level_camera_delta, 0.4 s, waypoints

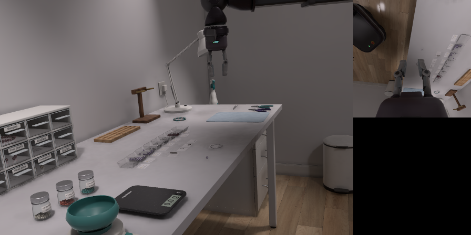R 110 79 964, 0 100 0, -98 0 20, 24. Camera 372, -2 20 98, 100 9 0

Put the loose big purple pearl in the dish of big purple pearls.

R462507621501522500500
